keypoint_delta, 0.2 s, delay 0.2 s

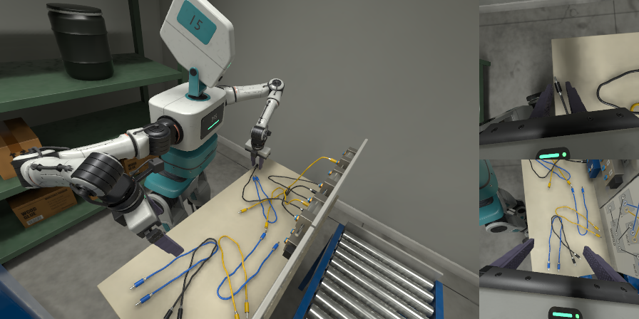R -122 513 352, 33 91 24, 59 0 -81, 128. L 204 747 981, 18 95 27, 84 0 -55, 34. Base. Camera 764, 8 59 80, 99 -14 0

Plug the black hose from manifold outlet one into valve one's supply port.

R500500500 L499500500472500518529500481 B500500500
